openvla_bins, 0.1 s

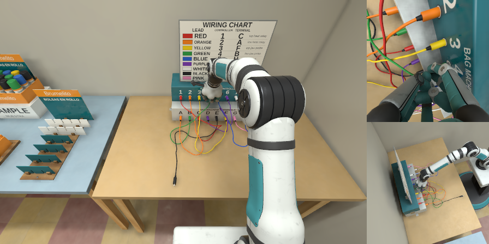R 141 -109 920, 0 47 88, 95 -27 14, 17, tips 0 25 106, 12 -5 147, 7 12 147, 4 -11 124, 24 9 79. Base. Head 0 45. Camera 1557, 0 -71 -71

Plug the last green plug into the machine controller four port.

128 128 129 128 128 128 35 128 128 128 126 129 128 128 126 128 128 128 128 128 128 128 128 128 128 128 128
